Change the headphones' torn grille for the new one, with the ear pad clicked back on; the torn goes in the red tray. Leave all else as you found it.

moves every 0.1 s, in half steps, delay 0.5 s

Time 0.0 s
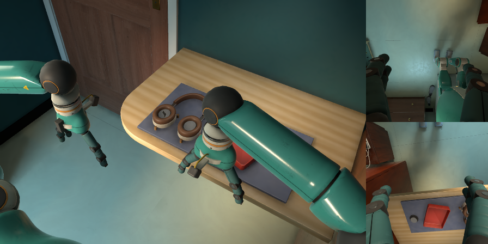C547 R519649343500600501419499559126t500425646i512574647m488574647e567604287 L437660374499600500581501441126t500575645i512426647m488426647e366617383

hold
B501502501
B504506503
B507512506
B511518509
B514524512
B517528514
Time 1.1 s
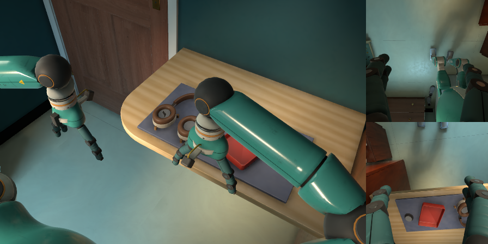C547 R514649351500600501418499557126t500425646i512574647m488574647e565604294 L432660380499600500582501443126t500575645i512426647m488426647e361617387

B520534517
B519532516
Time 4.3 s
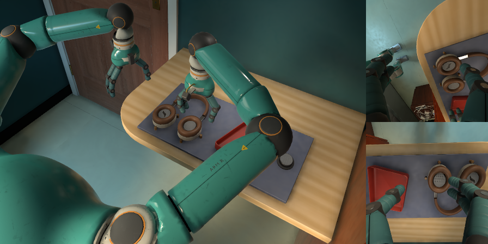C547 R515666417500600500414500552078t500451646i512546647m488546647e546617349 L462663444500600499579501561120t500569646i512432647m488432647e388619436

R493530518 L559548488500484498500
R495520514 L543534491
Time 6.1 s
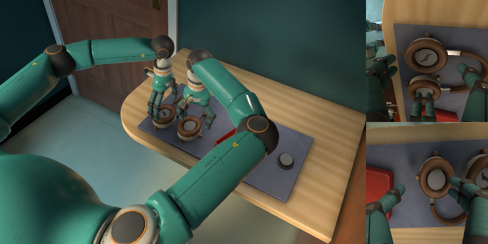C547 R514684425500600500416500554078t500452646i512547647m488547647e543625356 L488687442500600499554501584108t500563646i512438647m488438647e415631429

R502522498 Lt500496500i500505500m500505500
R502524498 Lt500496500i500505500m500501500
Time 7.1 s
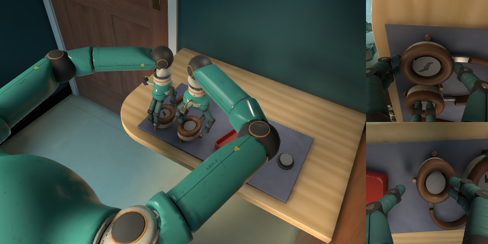C547 R514687425497600503416496553077t500452646i512546646m488546646e544628355 L487694442500600500554500584092t500556646i512447647m488447646e414635430

Ri500504502 L502488504
Rm500505502 L502482502
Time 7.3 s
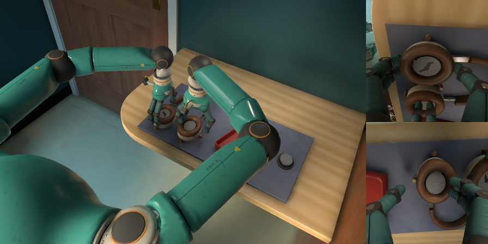C547 R514687425497600503416496553077t500452646i512546646m488546646e545628354 L487694442500600499554500584088t500554646i512450647m488449647e414635430

Ri500504502 L500488502500500500500
Rm500505501 L500488502
L500490504
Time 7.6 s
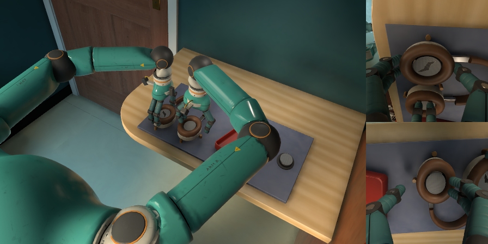C547 R514687425497600503415496553077t500452646i512546646m488546646e545628354 L487694442500600499554500584087t500554646i512450647m488450647e414635430

Ri500505501
hold
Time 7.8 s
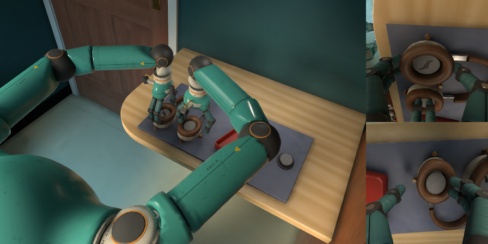C547 R514687425497600503415496553078t500452646i512546646m488546646e545628354 L488692442500600500554500584087t500554645i512450647m488450647e414634430

R500528500m500506500
hold
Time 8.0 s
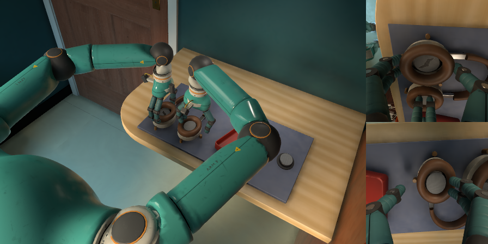C547 R514687425497600504416495553078t500452646i512546647m488546647e545628354 L488691442500600500555500584087t500554645i512450647m488450647e414633430

hold
Ri500505501
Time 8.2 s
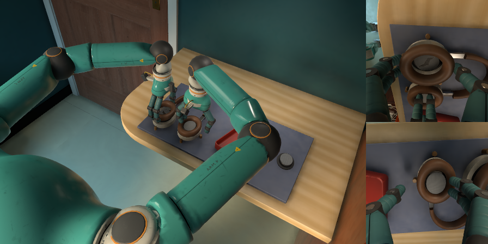C547 R514687425497600504416495553078t500452646i512546647m488546647e545628354 L487689442500600500554500584087t500554645i512450647m488450647e414632430

L502504504
L504504504
Ri500505501
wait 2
R498506502t500508500i500493501m500493501 L493484508
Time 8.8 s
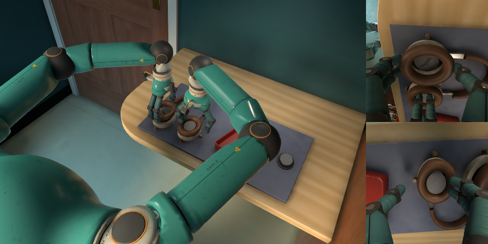C547 R514687425497600503416495553078t500452646i512547647m488547647e545628354 L487689442500600500554500584087t500554645i512450647m488450647e414632430

R494486504t500512499i500488500m500488500 L483470515
R473478516i500489500m500488500e472480528 L458472531
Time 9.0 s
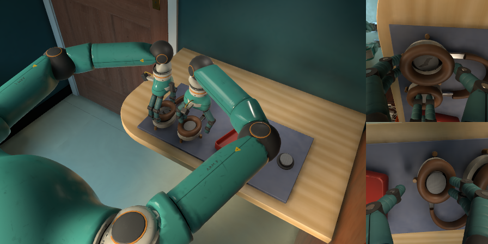C547 R514687425497600503416495553078t500452646i512547647m488547647e545628354 L488690443500600500554500584087t500554645i512450647m488450647e414633430

R454478529t500500499i500495500m500495500 L431484546
R441490538t500508499i500494499m500494499 L412496556
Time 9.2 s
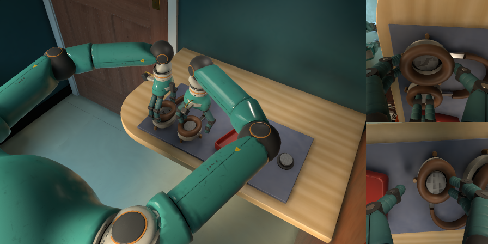C547 R514687425497600503416495553078t500452646i512547647m488547647e545628354 L488690443500600500554500584087t500554645i512450647m488450647e414633430

R437498542500500500500t500503501i500497500m500497500 L412500560
R435500544t500510499i500492499m500492499 L426502551
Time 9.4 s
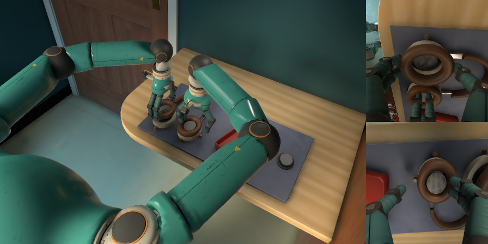C547 R514687425497600502416497553073t500455646i512545647m488545647e544628355 L487687444500600500554500584087t500554645i512450647m488450647e414632430

R435500542t500520496i500483497m500483497 L448502535
R439506538502500500500t500499500i500499500m500501500e446500537 L471502518
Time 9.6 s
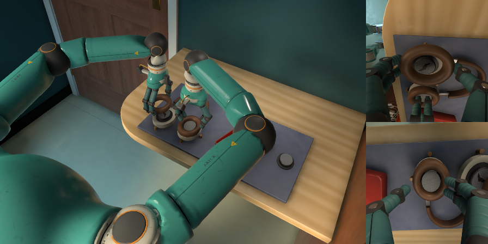C547 R510684427499600501415499553058t500462645i512537647m488537647e542626357 L481685447500600500554500584087t500554645i512450647m488450647e410630432

R448512535t500494501i500504501m500505501
R469520522502500502500
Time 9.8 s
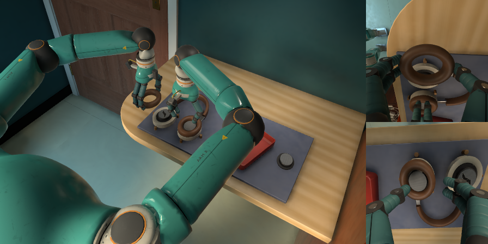C547 R504684432499600500415499553054t500464645i512535647m488535647e537626362 L471684454501600500554500584087t500554645i512450647m488450647e401630435

R487528509
R498520502m500501500
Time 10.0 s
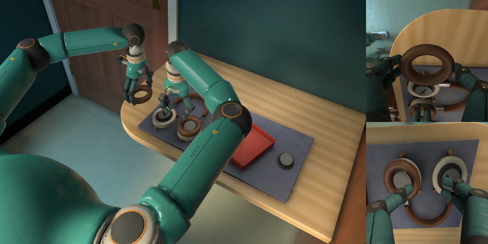C547 R496684436499600500415499553046t500468645i512532646m488531646e531626367 L464684459501600500554500584087t500554645i512450647m488450647e394630436

hold
hold
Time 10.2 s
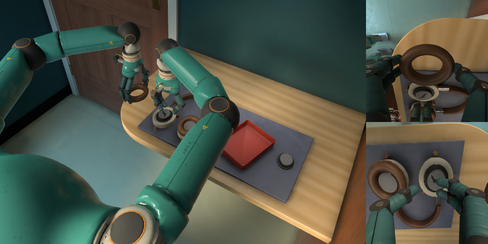C547 R490684440499600501416499554036t500474644i512526646m488527646e525627371 L461684460500600499554500584087t500554645i512450647m488450647e391630437

hold
hold
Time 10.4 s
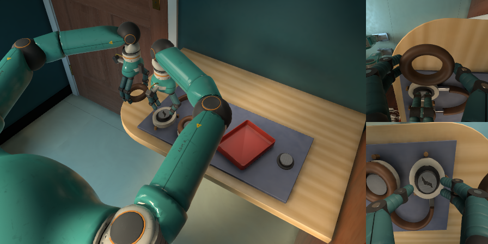C547 R487687442498600501416498554048t500467645i512532647m488532647e521628374 L462685460500600499554500584087t500554645i512450647m488450647e391630437

L500500500
R502502498 L500498498
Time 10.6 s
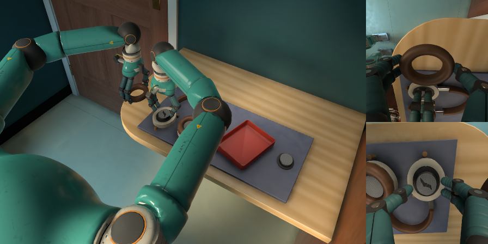C547 R487688442498600501416498554049t500466645i512532647m488533647e520629374 L462685460500600499554500584087t500554645i512450647m488450647e391630437

hold
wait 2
R500508500
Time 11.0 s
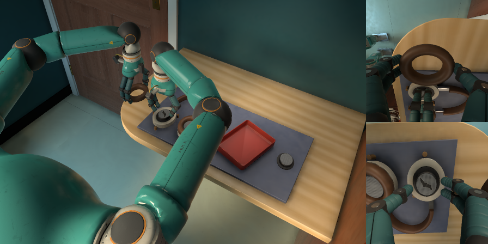C547 R487688442498600501416498554050t500466645i512532647m488533647e521629374 L462685460500600500554500584087t500554645i512450647m488450647e391630437

R498516502498500498500
R498518502
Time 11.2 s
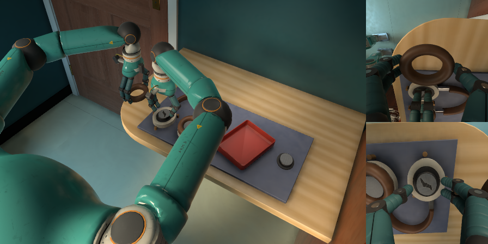C547 R487689442498600501416498553050t500466645i512532647m488533647e521629374 L462684460500600499554500584087t500554645i512450647m488450647e391630437

R498512500
R500508500
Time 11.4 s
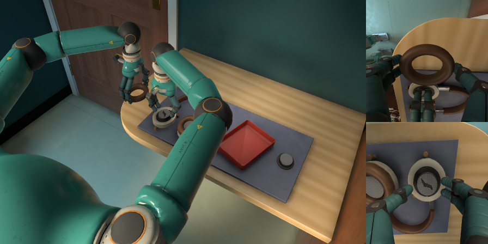C547 R487689442498600501416498554050t500466645i512532647m488533647e521629374 L462684460500600500554500584087t500554645i512450647m488450647e391630437

R500506500
hold
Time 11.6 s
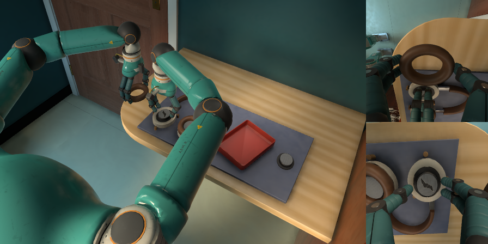C547 R487690442498600501416498554050t500466645i512532647m488533647e521629374 L462684460500600500554500584087t500554645i512450647m488450647e391630437

Ri500501500
hold
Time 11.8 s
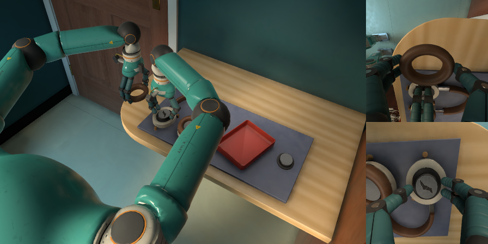C547 R487692442499600500416499554050t500466645i512532647m488533647e520631375 L462684460500600499554500584087t500554645i512450647m488450647e391630437

Rm500501500
Rt500504500i500496500m500496500
Ri500495500m500495500
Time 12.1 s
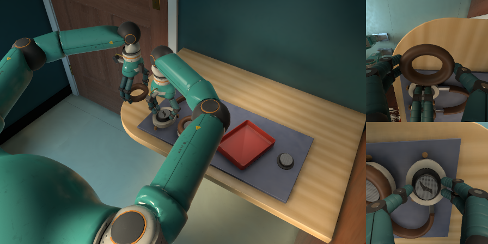C547 R487692442499600501416499553049t500466645i512532647m488533647e520631374 L462684460500600500554500584087t500554645i512450647m488450647e391630437

Rt500505500
Rt500505500i500495500m500495500 L500500500
Ri500495500m500495500
Rt500499500i500495500
Ri500495500m500501500
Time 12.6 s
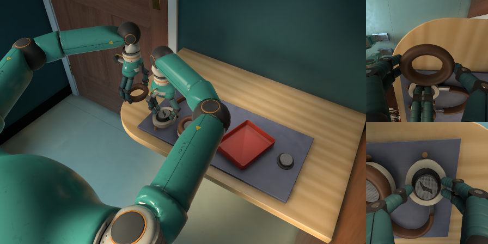C547 R487692442499600501416498553049t500467645i512532646m488532646e520631374 L462684460500600500554500584087t500554645i512450647m488450647e391630437

Rt500504500i500499500m500499500
Rt500509498i500498499m500497499
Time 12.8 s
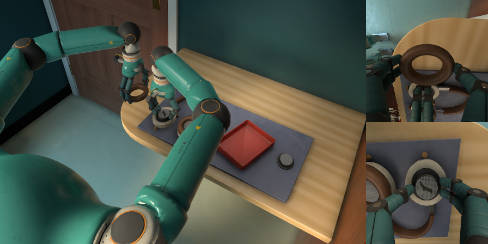C547 R487692442499600501416499554043t500469645i512529646m488529646e520631374 L462684460500600499554500584087t500554645i512450647m488450647e391630437

Rt500510498i500497499m500496499
Ri500495499m500495499
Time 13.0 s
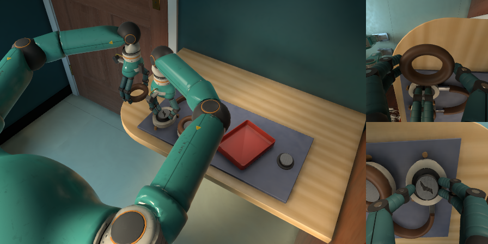C547 R487692442499600501416499554040t500470645i512527646m488528646e520631374 L462684460500600500554500584087t500554645i512450647m488450647e391630437

R500502500m500494499
R500494500
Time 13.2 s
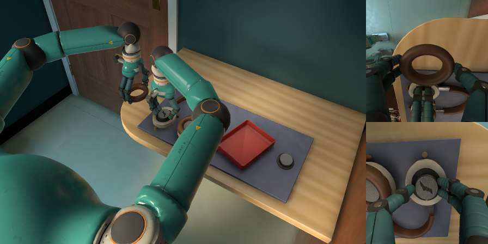C547 R487692442499600501416499554040t500469645i512525647m488527646e520631375 L462684460500600499554500584087t500554645i512450647m488450647e391630437

R502482500
R506462498
R512452493
R531460484500496502500
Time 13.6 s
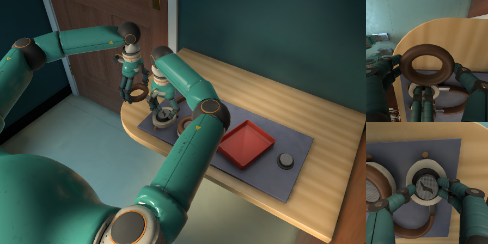C547 R487692442499600501416499554038t500472645i512526646m488527646e520631374 L462684460500600500554500584087t500554645i512450647m488450647e391630437

R552476475500492500500e542482473
R574490467500490500500e557486460
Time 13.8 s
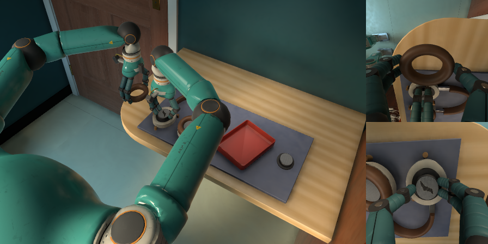C547 R487691442499600501416499554037t500472645i512526646m488527646e520631374 L462684460500600499554500584087t500554645i512450647m488450647e391630437

R589496460500488500500e565492450
R593500456498486502500
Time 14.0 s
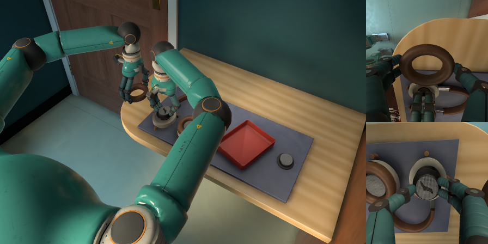C547 R488686442499600501416499554037t500472645i512526646m488527646e521629374 L462684460500600499554500584087t500554645i512450647m488450647e391630437

R595502454498482502500
R595500456500482500500
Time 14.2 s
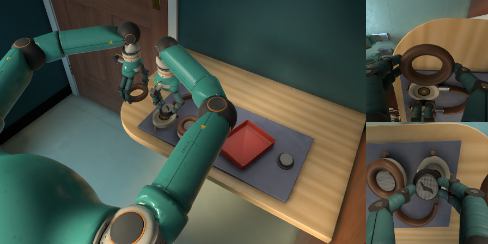C547 R492683440499600501415498552037t500472645i512526646m488527646e523627372 L462684460500600499554500584087t500554645i512450647m488450647e391630437

R595500456500482500500
R593500458498482500500e539496448
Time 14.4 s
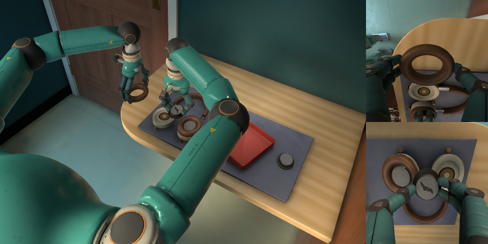C547 R501682436499600501412499548037t500472645i512526646m488527646e529625368 L462684460500600499554500584087t500554645i512450647m488450647e391630437

R595500456498482500500e535492448
R595500456500484500500
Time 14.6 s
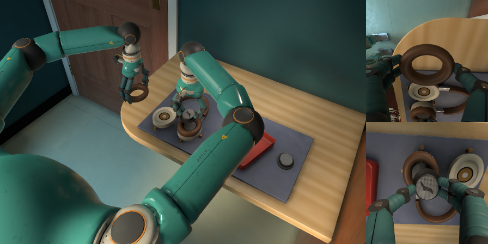C547 R511682431498600500410498543037t500472645i512526646m488527646e537625362 L462684460500600499554500584087t500554645i512450647m488450647e391630437

R593502456500484500500
R587504460498486500500
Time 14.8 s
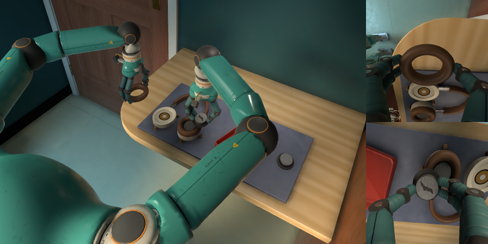C547 R522682427498600501407498537037t500472645i512526646m488527646e543626356 L462684460500600499554500584087t500554645i512450647m488450647e391630437

R576508465498490500500
R550520477500494498500
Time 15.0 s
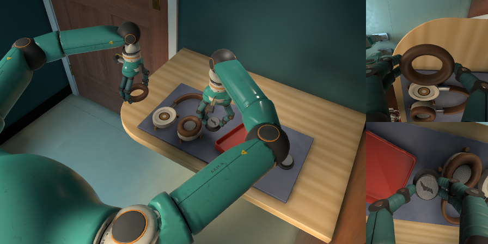C547 R532682422498600500405498530037t500472645i512526646m488527646e548626350 L462684460500600500554500584087t500554645i512450647m488450647e391630437

R523528487500496498500
R506520496
